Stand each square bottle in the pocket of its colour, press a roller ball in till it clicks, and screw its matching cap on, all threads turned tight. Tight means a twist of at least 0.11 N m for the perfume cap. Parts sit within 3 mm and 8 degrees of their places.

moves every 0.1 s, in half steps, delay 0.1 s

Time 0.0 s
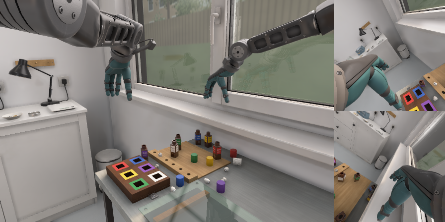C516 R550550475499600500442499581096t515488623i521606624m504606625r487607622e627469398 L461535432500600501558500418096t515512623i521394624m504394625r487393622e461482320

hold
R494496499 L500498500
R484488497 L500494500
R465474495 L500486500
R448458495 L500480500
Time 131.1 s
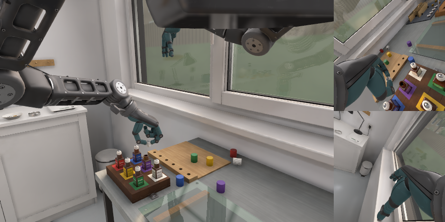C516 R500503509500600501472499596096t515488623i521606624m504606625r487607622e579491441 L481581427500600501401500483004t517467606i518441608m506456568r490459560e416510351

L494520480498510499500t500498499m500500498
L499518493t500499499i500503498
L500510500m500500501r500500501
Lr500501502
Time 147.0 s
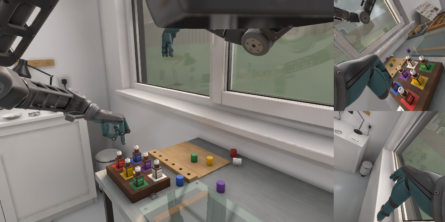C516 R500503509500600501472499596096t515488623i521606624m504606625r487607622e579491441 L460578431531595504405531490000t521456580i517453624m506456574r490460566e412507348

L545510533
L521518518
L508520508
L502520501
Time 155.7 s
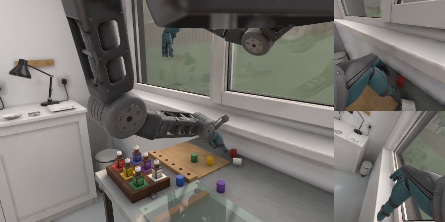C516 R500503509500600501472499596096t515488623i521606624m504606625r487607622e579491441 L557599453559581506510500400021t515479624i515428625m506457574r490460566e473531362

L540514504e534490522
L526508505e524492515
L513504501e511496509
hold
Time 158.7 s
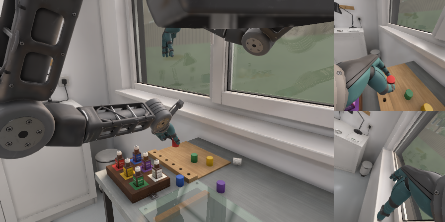C516 R501503509500600501472499596096t515488623i521606624m504606625r487607622e579491441 L502581438551581530551500414010t515471624i515436625m506456564r490459557e434525332

L380470465500476500500e442450444
L380472465500474500500e447448446
L382478466502472501500e453448449
L391486470502472501500
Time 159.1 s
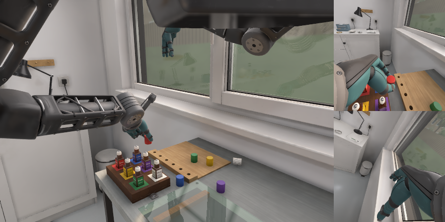C516 R500503509500600501472499596096t515488623i521606624m504606625r487607622e579491441 L474574431544581540567500426011t515471624i515436625m506455563r490457556e420512318

L403496473500476500500
L430510480500484500500
L454522486500492500500
L478524495
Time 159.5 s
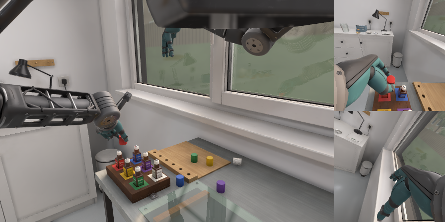C516 R500503509500600501472499596096t515488623i521606624m504606625r487607622e579491441 L456574427538580546577500436011t515471624i515436625m506455563r490457556e416506312

L492518499499498502500
L500510500
hold
hold
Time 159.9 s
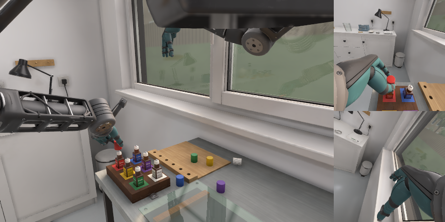C516 R501503509500600501472499596096t515488623i521606624m504606625r487607622e579491441 L454578426537581546578500437011t515471624i515436625m506455563r490457556e417507312

hold
L502500501
hold
hold
hold
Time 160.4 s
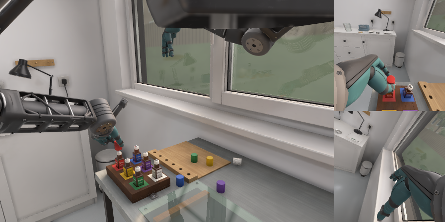C516 R501503509500600501472499596096t515488623i521606624m504606625r487607622e579491441 L454578426537581546578500437011t515471624i515436625m506455563r490457556e417507312

L500502500503500499500
L503504499
L503508499
L500510500
L500514500
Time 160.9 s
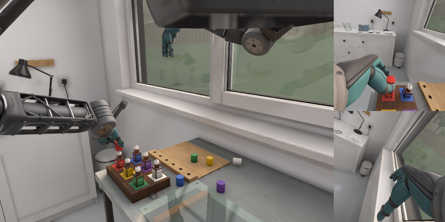C516 R501503509500600501472499596096t515488623i521606624m504606625r487607622e579491441 L454578426537580547578501437011t515471624i515436625m506455563r490457556e418508312

L500516500
L500518500
L500516500
L500514500
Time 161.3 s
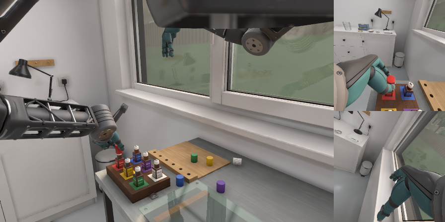C516 R501503509500600501472499596096t515488623i521606624m504606625r487607622e579491441 L454582426537580547578501437011t515471624i515436625m506455563r490457556e420510312

L500512500e500502504
L498512499
L498510499
L500506500501500498500
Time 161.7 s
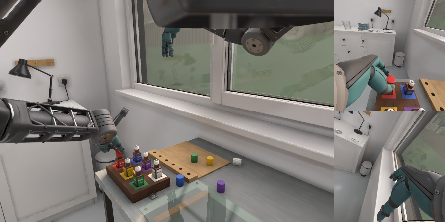C516 R501503509500600501472499596096t515488623i521606624m504606625r487607622e579491441 L454584426537580547578501437011t515471624i515436625m506455563r490457556e420510312

hold
hold
hold
hold
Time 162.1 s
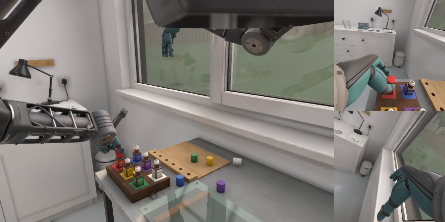C516 R500503509500600501472499596096t515488623i521606624m504606625r487607622e579491441 L454585426538580547578500437010t515471624i515436625m506455563r490457556e420510312

Lt501493499i501506499
Lt499500500i500501500
Lt500502500i500498500
L500500500t500504500i500496500
L502490501t500508500i500492500m500501503r500501502
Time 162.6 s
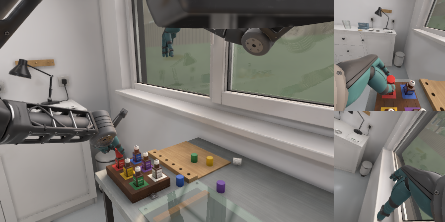C516 R501503509500600501472499596096t515488623i521606624m504606625r487607622e579491441 L454585426538580547578500437014t515473624i515433625m506455563r490457556e420510312

L504474502499502502500i500492500m500500506r500502506
L512454503498510504500m500501507r500503507
L526442505497518503500m500500506r500502506
L556442512493532506500m500500505r500501505
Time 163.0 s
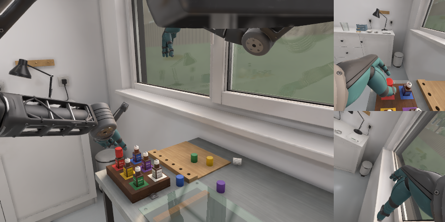C516 R501503509500600501472499596096t515488623i521606624m504606625r487607622e579491441 L456578426539581545575501434024t515480624i515426625m506456570r490460562e418508312

L586454518490544509500r500500503e470488554
L609470521491548511500m500500502e486508566
L617482523493546512500e507528569
L624496522493542510500m500500501e527542569
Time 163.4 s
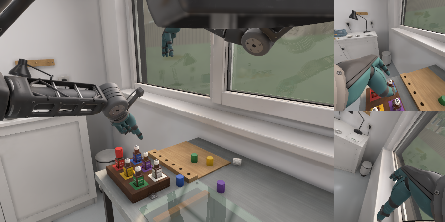C516 R500503509500600501472499596096t515488623i521606624m504606625r487607622e579491441 L474570429543586528553501415025t515480624i515425625m506456574r490460566e412506322

L624504522493538510500e539548570
L624510522495536511500e549548572
L624514522496536509500e555546574
L624520522496536509500e560542577
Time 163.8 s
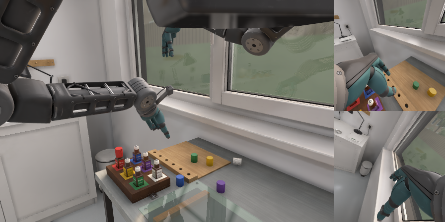C516 R501503509500600501472499596096t515488623i521606624m504606625r487607622e579491441 L500571432542590513528501404025t515480624i515425625m506456574r490460566e420515336

L622526521498536510500e565536576
L620530520500536511500e569530576
L618536519500536511500e571522577
L616542518500536511500e575516577
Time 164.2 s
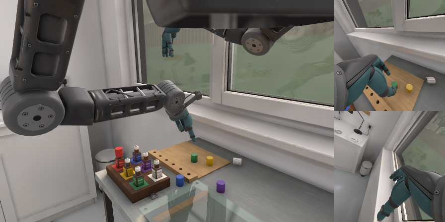C516 R501503509500600501472499596096t515488623i521606624m504606625r487607622e579491441 L528578436536593500499501400025t515480624i515425625m506456574r490460566e437524356

L614548519501538512500e578508576
L604556517501538512500e578502571
L591560516502534510500e577498562
L569562511501524507500
